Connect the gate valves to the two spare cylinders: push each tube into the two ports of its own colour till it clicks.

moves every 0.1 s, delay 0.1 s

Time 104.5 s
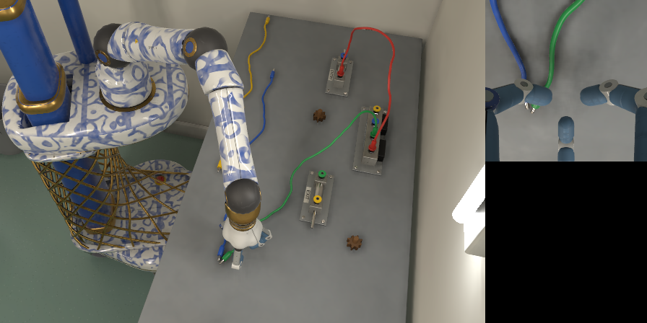C555 R498788385501600500571500430033t500475632i521512633m479512632e479693457

hold
hold
hold
hold
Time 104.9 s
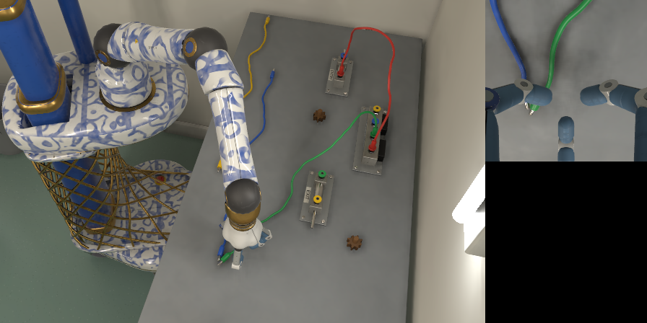C555 R498788385501600500571500430033t500475632i521512633m479512632e479693457

hold
hold
hold
hold
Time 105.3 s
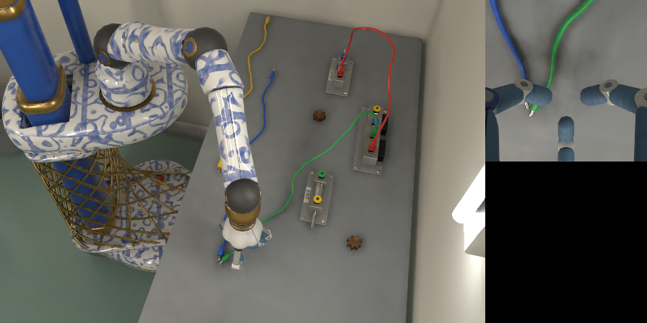C555 R498788385501600500571500430033t500475632i521512633m479512632e479693457

R494499499500503500500
R487497497500507500500
R481497496500509500500e493493497
R479498495500510500500
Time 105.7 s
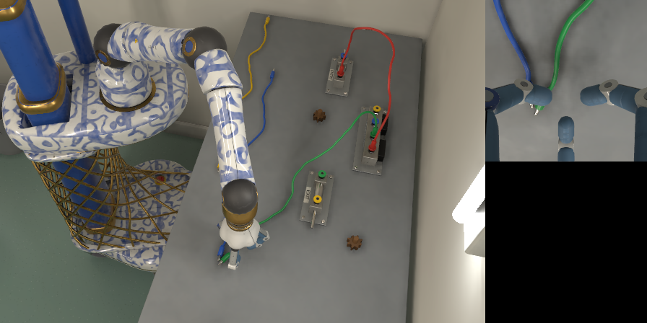C555 R496787385501600500568499426033t500475632i521512633m479512632e478692457

R482500496500509500500
R487501498500506501500
R493500499500503501500
hold
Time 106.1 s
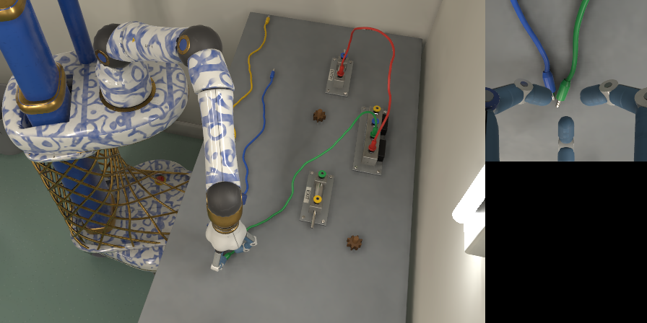C555 R488787383501600500558499419033t500475632i521512633m479512632e476691456

R500500500
hold
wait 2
R502506500500498500500
R504513500500497500500
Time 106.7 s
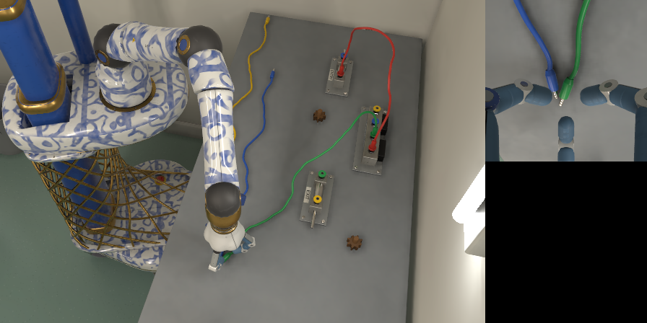C555 R488787383500600500557500418033t500475632i521512633m479512632e476691456

R506518500500496500500
R505520500500496499500
R503516501500497499500
R501511501
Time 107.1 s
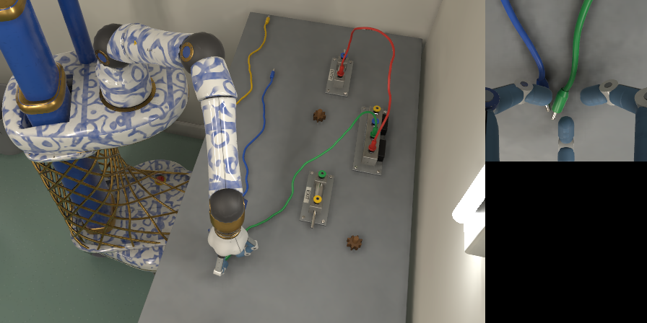C555 R490794383500600500562500421032t500477631i521512633m479512632e477695454

R501510500t500497504
Rt500495506
Rt500493508
Rt500492509
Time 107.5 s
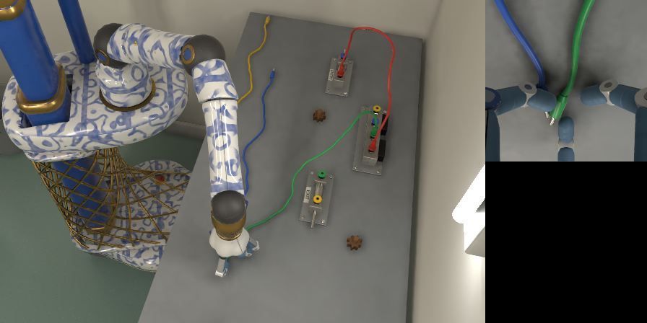C555 R490795383500600500562500422030t500480627i521512633m479512632e478696454

Rt500491510
Rt500490510
R499507500t500489511
R499499500t500488511
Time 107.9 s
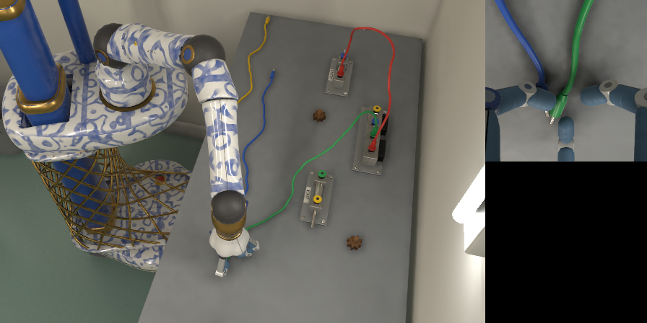C555 R490795383500600500562500422030t500480628i521512633m479512632e478696454

R499490500t500487512
R500483501t500488509
R500480501e495486504
R499485500t500504496e495489502
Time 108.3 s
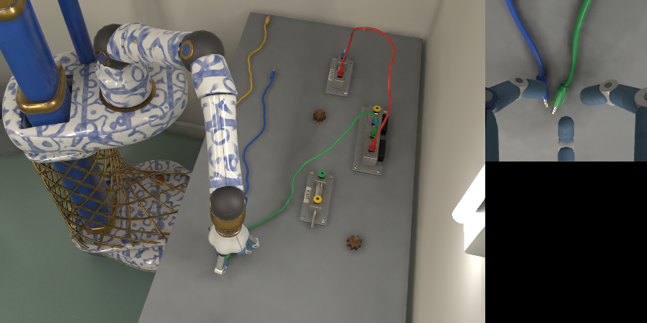C555 R490789383500600500563500422039t500467640i521512633m479512632e477693455

Rt500508493
Rt500508493
hold
hold
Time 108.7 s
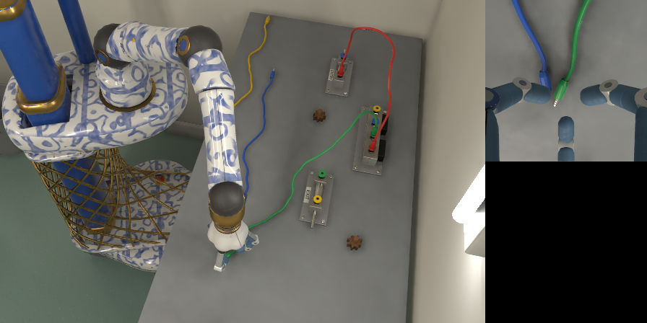C555 R490787383501600500563500422034t500475633i521512633m479512632e476691456

R499500499
R499501499500499500500
R498502499
R498502499500498501500
R498501498
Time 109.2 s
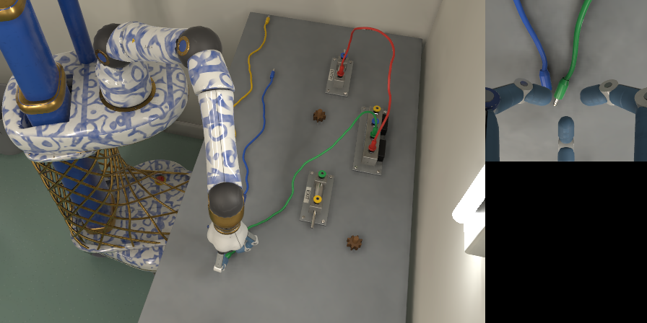C555 R489787383501600500563500422033t500475633i521512633m479512632e476691455

R498501498500499500500
hold
hold
hold
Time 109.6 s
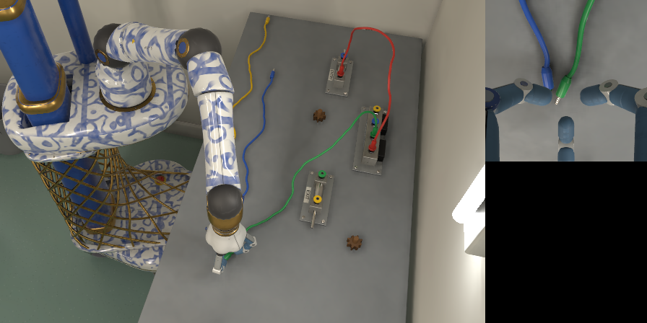C555 R489788382500600500564500424033t500475633i521512633m479512632e475691455

R502506502
R503513503
R504518503
R504519502500501500500
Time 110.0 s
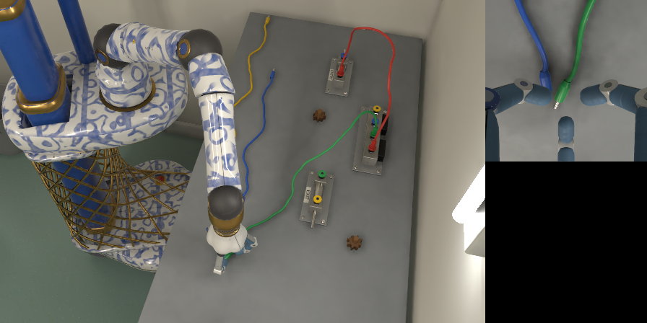C555 R489790383500600500564500424033t500475633i521512633m479512632e476693455

R502515502
R500512501
hold
Rt500495505
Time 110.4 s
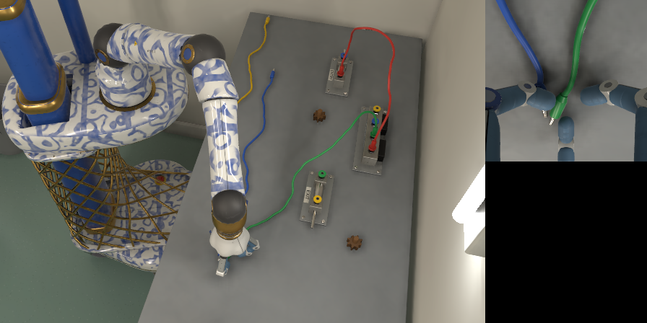C555 R491795384500600500564501423030t500480628i521512633m479512632e478696454

Rt500494507
Rt500492508
Rt500491509
Rt500490510
R499507500t500489510
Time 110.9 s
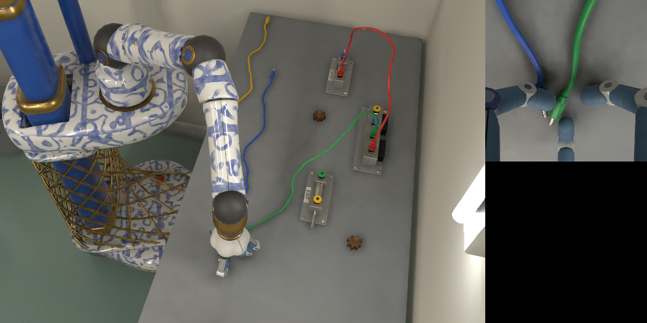C555 R491795384499600501564501423030t500480628i521512633m479512632e478696454

R499500500t500488510
R498491500t500487510
R498482500t500489508
R499478500t500498500
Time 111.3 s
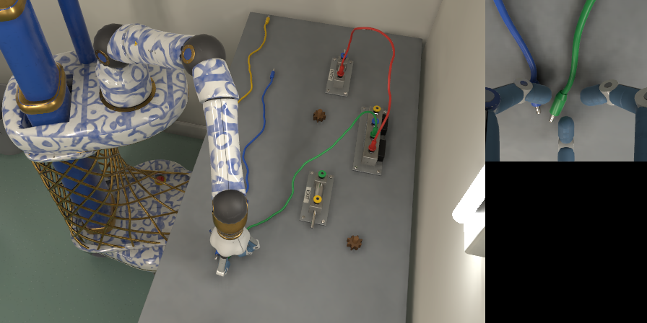C555 R490793384499600501564501423036t500471637i521512633m479512632e477695454

R500485500t500506495e495489503
Rt500508494
hold
Rt500503498
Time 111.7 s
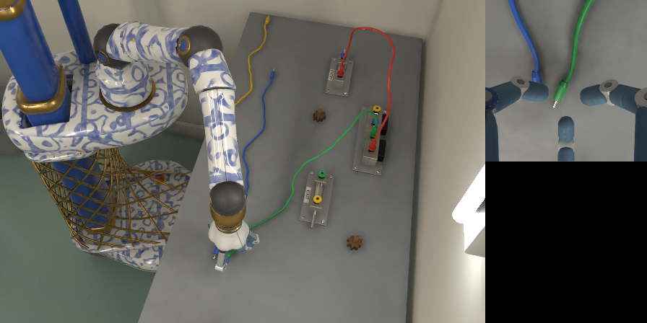C555 R490787383500600500564500423035t500473635i521512633m479512632e476691456

R500500501500499500500
R501499506500496500500
R502499513500492500500
R504498523500485500500
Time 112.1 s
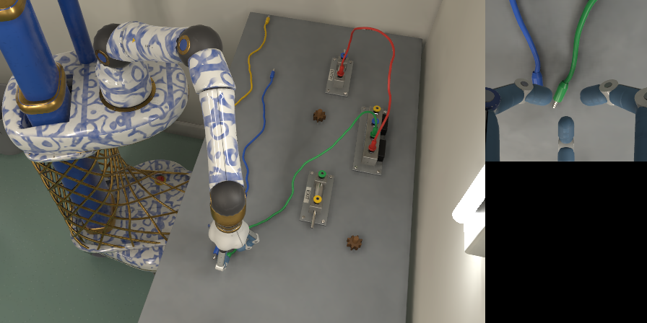C555 R490787384500600500566500425033t500476633i521512633m479512632e476690456

R507497532500478500500
R509496541500472500500
R509496547500468500500
R509496551500466500500
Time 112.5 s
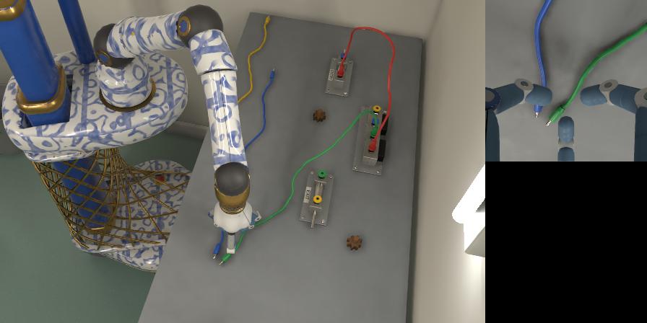C555 R493786397501600500585499447033t500476633i521512633m479512632e476682465

R510495552501466501500
R510495551501466501500e495481531
R510496551501466501500e497484534
R510496551501466500500e496485533
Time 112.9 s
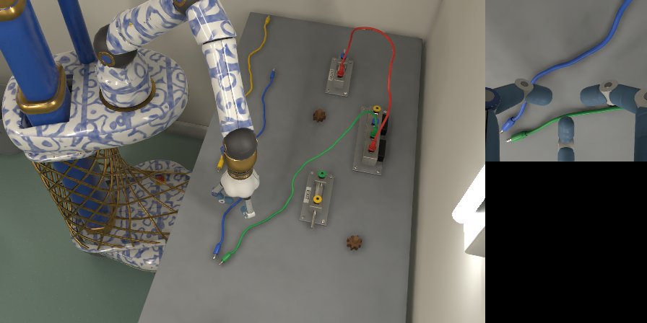C555 R498784418500600499600500494033t500476633i521512633m479512632e474672479

R510496551501466500500e495486533
R510496550501466500500e492487531
R510496550500467501500e492489531
R510496551500466501500e492491532
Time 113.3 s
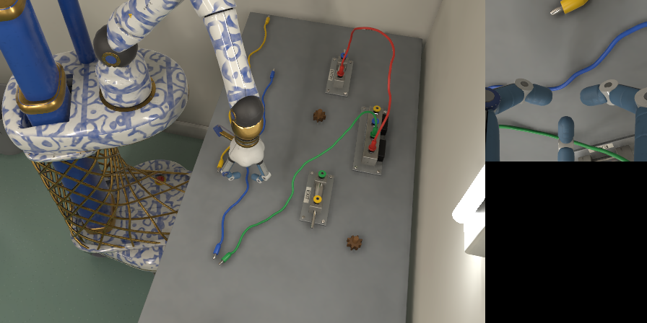C555 R502783440501600500590499543033t500476633i521512633m479512632e472666493

R510496551501466500500e491492530
R510496551501466500500e489493528
R509495550501466500500e489494528
R510495550500466500500e490496528
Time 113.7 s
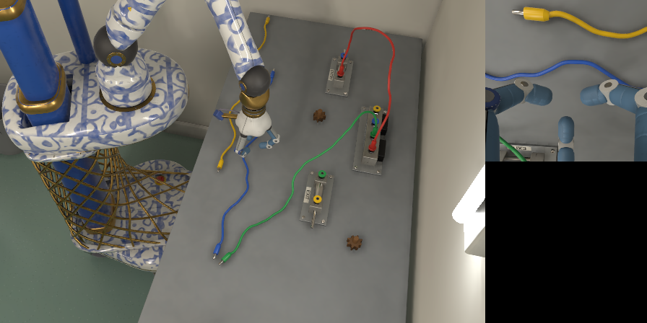C555 R507781462501600500559500581033t500476633i521512633m479512632e468662506

R510496550500467501500e490497528
R510496551501466501500e490498526
R510496551501466500500e490499524
R510496550501466500500e490500524
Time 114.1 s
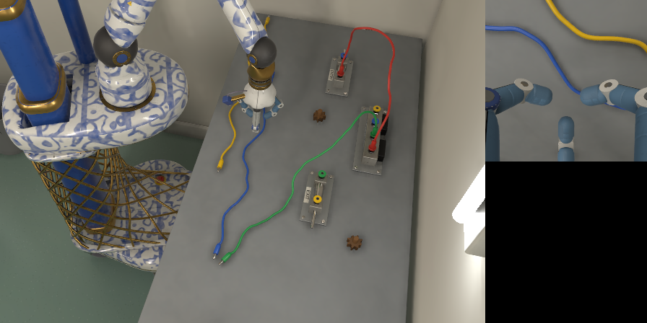C555 R511779483500600499512501599033t500476633i521512633m479512632e464661518

R510496550500466500500e491502525
R510496550500467500500e491502522
R510496551501466500500e492504522
R510496550501466500500e493505520
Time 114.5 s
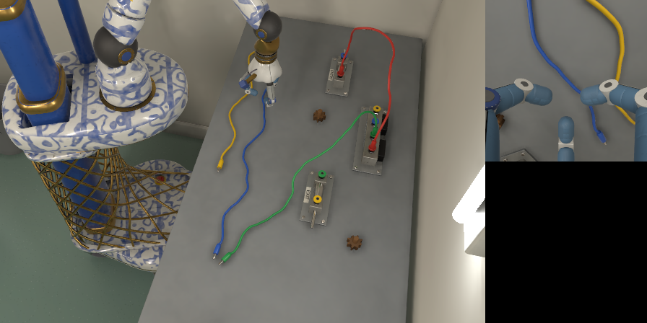C555 R516777505500600499463501593033t500476633i521512633m479512632e460661528

R510497550501466500500e494507521
R509498550501467500500e495507520
R509500547500469500500e497510521
R508506539500474500500e501511518
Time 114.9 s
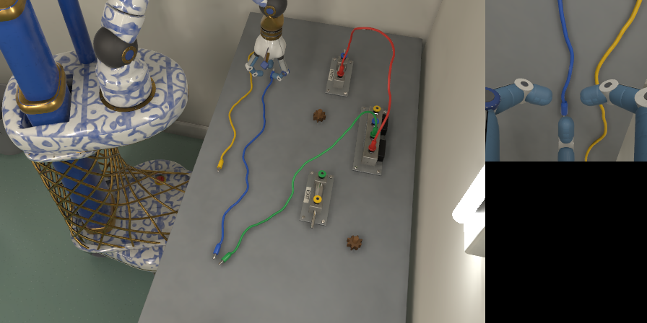C555 R520776526500600500423500564033t500476633i521512633m479512632e457664538

R506514530501480500500
R504520519501487500500
R502522510501493500500
R501519503
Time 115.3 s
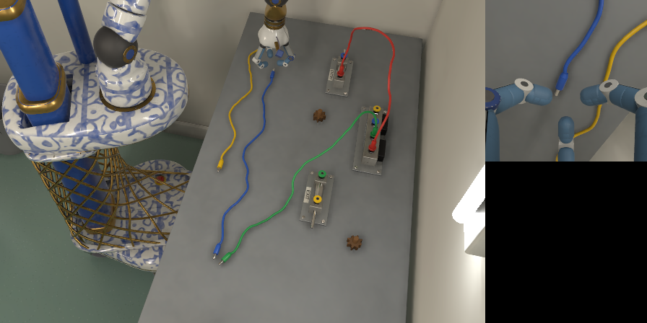C555 R523781539500600499407500537033t500476633i521512633m479512632e459669544

R500513500
R499507500
hold
hold
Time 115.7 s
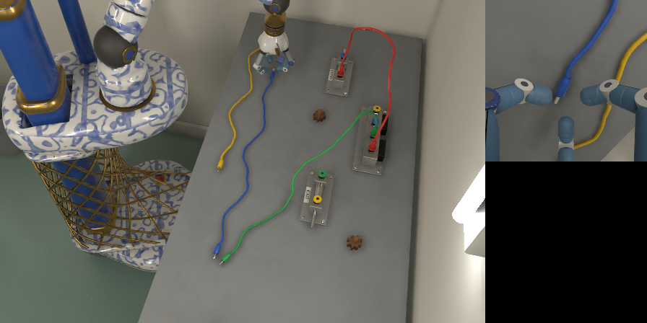C555 R523787540500600500406500535033t500476633i521512633m479512632e462672545

hold
R500506498
R499512497500501500500
R498518496
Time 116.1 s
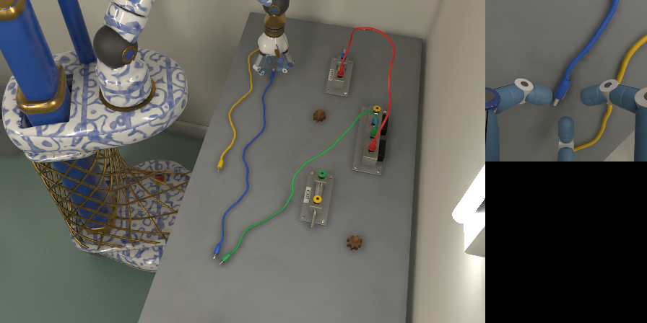C555 R523789540500600500406500535033t500476633i521512633m479512632e462672545

R497520496500501500500
R499516498
R500510499
hold
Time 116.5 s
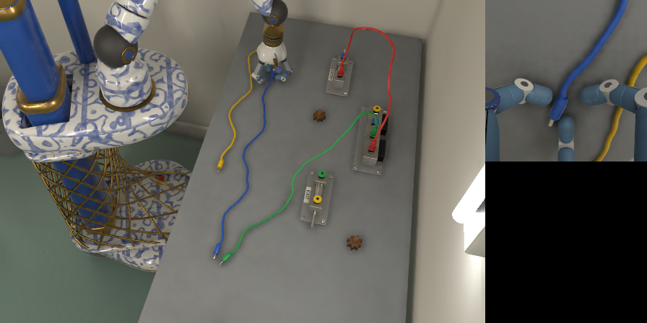C555 R522796539500600500407500537033t500476633i521512633m479512632e466675546

hold
R500501499
Rt500502500i498499500m502499500
R500500499t500504500i496498500m504498500
hold
Rt500503501i496498501m504498501
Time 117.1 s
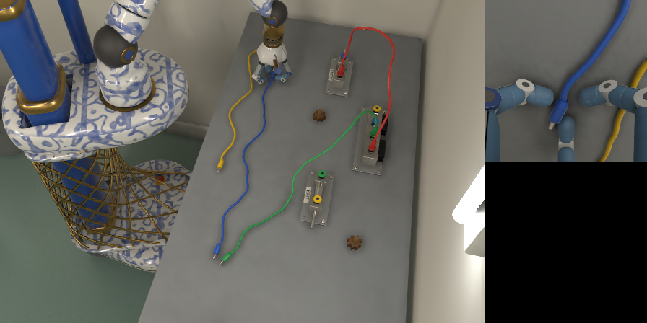C555 R523797538500600500407500537029t500478632i520512632m480511632e466676546

Rt500503501i496498501m504498501
Rt500503500i496497500m504498500
Rt500504500i496497500m504497500
R500501500t500498500i496497500m504497500
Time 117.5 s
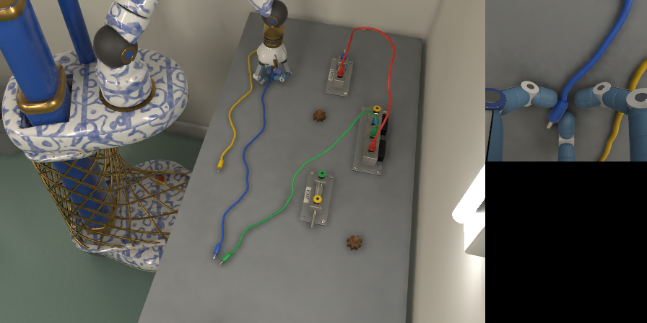C555 R523796538500600500407500537020t500481633i515509633m485509633e466676546

Ri496497500m504497500
Ri496497500m504497500
Ri496498500m499500500
Ri496498500
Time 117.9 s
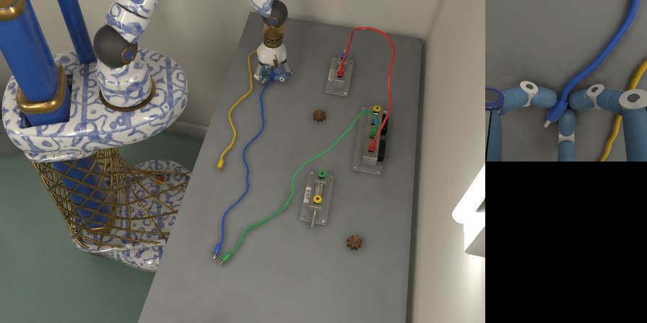C555 R523796538500600500407500537014t500480632i510506633m489507633e466676546

Ri495498500
Rt500503499i497498498m504498498
Rt500509495i492495492m512493492
Rt500514492i487492487m517490486
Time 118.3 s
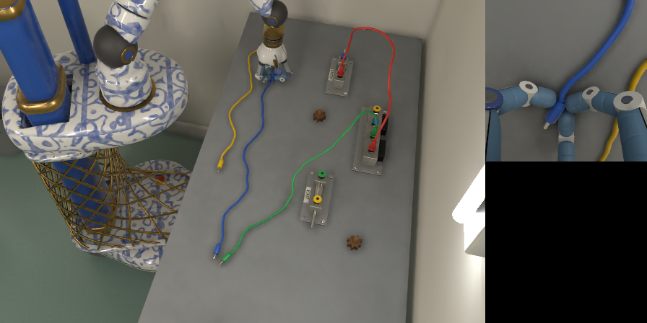C555 R523796538500600500407500537011t500480632i506504632m488507632e466676546

Rt500511494i490494491m511492491
Rt500510495i490494492m509493493
hold
Rm510492493
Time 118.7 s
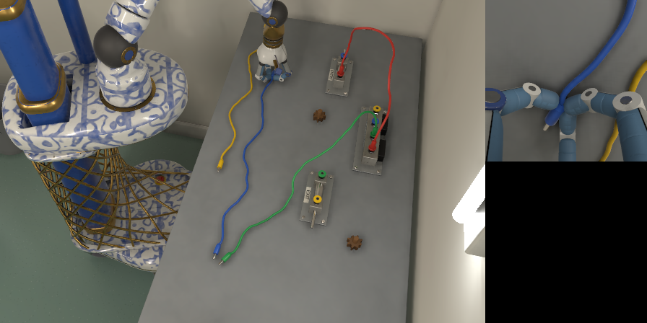C555 R523797538500600500407500537005t500483631i505503630m493506630e466676546

Rt500510495i489493492
R500499500
R500495500
R500490500t500511494i488492490m511492491
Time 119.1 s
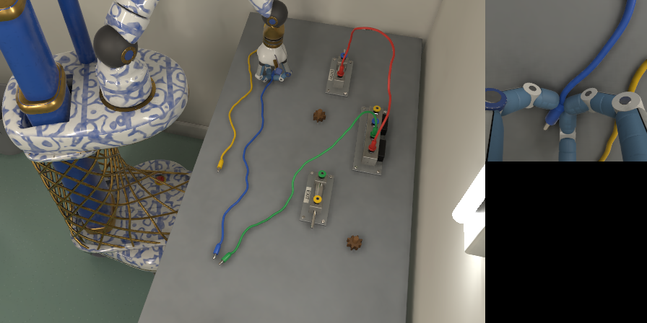C555 R523796538500600500407500537005t500483632i504503631m493506631e466676546

R501482501498500499500
R504476501496498498500
R508474502493494497500e481497515
R513474503488490495500e477506527
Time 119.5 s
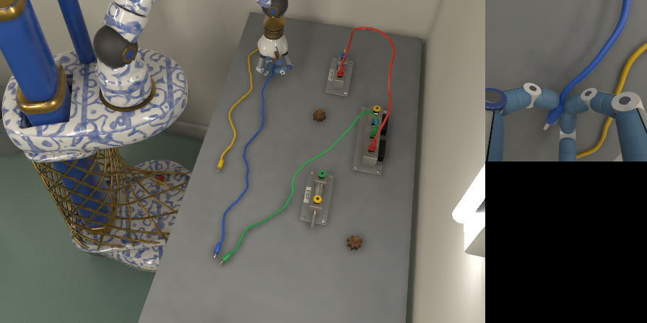C555 R524788539502600497406503535005t500483632i504503631m493506631e462673546

R517479506483486492500t500513492i487491488m513491489e473519540
R521483507479483490500t500514491i485490486m514490487e470531548
R524486507477481489500t500515490i483490484m516489486e469542551
R525488507476480488500e470548547
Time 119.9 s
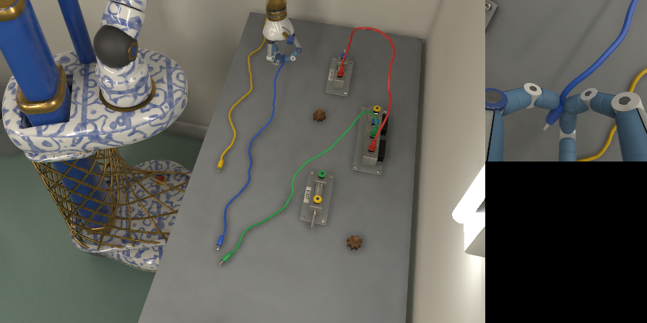C555 R532780540516595474403520511004t500484632i504503631m493506631e452679561

R525489507475479487500e469555543
R525489507475479488500t500515490e470560537
R525489506475479488500e473559529
R525489505476480488500e478556521
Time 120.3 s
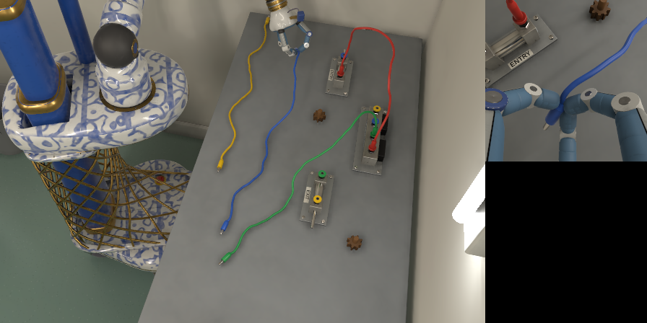C555 R543774543542577452409533473004t500484632i504503631m494506631e440701579

R525489505476480487500e480553515
R525490505476479488500e483550510
R525490505475479488500e487551507
R525490504475479488500e491551502
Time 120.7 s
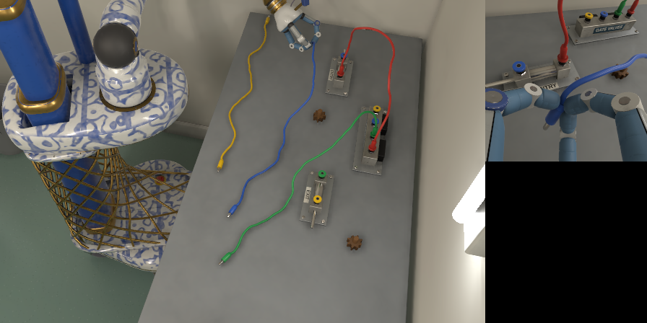C555 R554768545568549446428530437004t500484632i504504631m494506631e433722586

R525490503476479488500e494547499
R525490503477480488500e499543496
R526492502477480488500
R527494500479482489500
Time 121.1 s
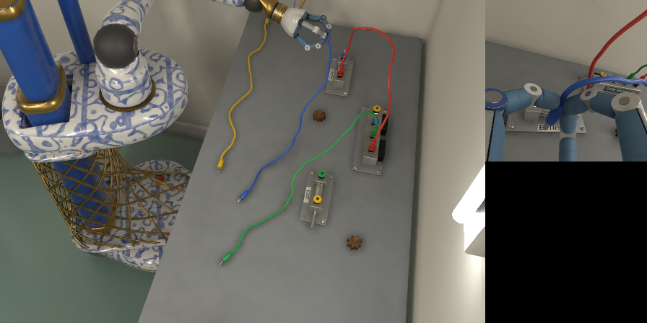C555 R565763547588519457454513412004t500484632i504504631m494506631e430742586

R528499498483485491500
R528505496488489494500
R524510494493493496500
R519512494496497498500
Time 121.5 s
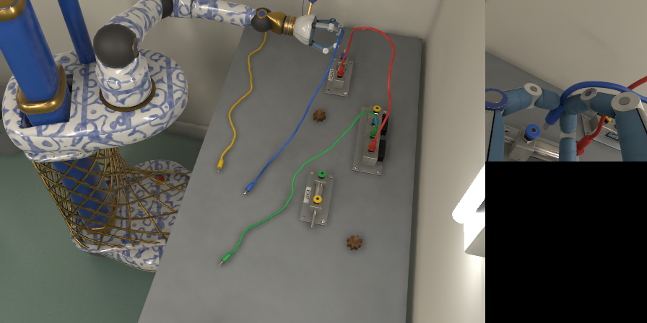C555 R577762547596501473473496404004t500484632i504504631m494506631e436757581

R512511495
R506507497500499500500t500512493i487491489m512491490
R502504498t500511494i488492490m511491491
hold
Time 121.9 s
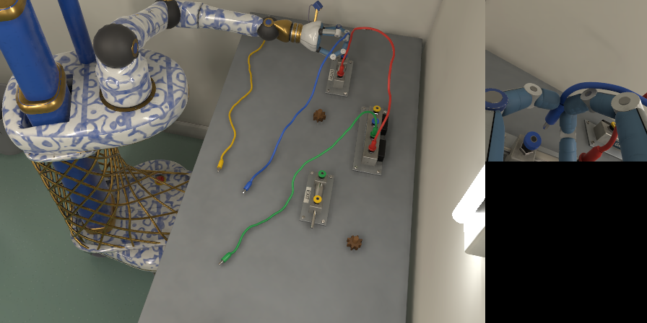C555 R581766546597499475475495403004t500484632i504504632m494506631e441763577

hold
hold
hold
hold
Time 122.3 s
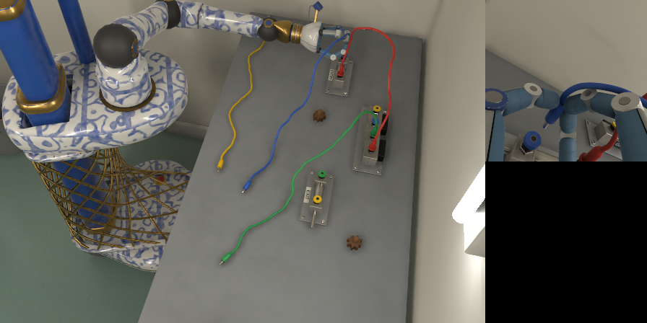C555 R582766546597499475475495403004t500484633i504504632m494506631e441763577

hold
hold
R499506501503500502500
R498513502505500503500
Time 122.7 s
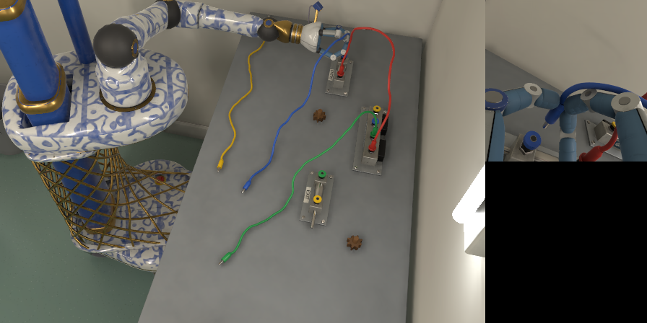C555 R582767546597499475475495403004t500484633i504504632m494506631e441763577

R499512502504500503500
R500508500
R500507499
R500507499
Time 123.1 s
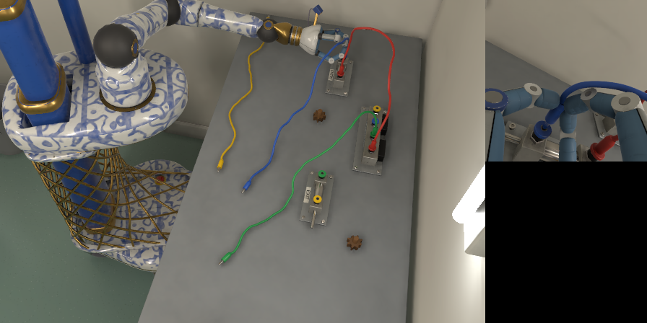C555 R581771546597504475475499403004t500484633i504504632m494506631e441761578

R500505500
Rt500513491i486491487m513490488
Rt500515490i484490485m515489486
Rt500516489i483489483m516488485
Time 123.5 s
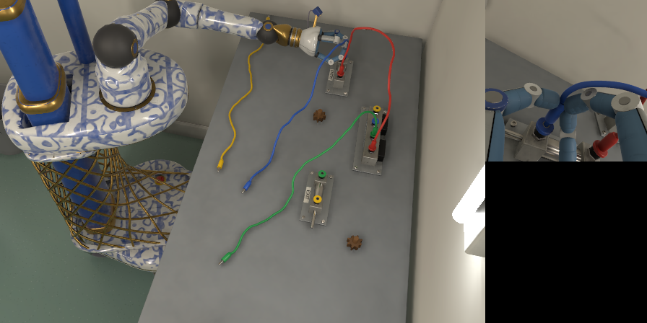C555 R581772546597504475475499403004t500484633i504504632m494506631e441763577

hold
hold
hold
R500504499
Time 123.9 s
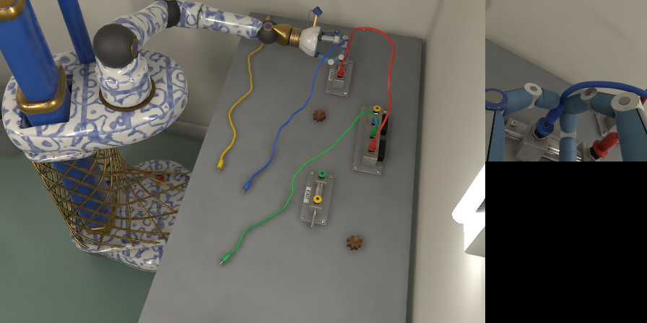C555 R581772546597504475475499403004t500484633i504504632m494506631e441763577

R500506499t500522483i476485472m523484474
R500509500500501500500t500526477i472483462m527482464
R501512499t500527477
R501511499i471483462m527481464
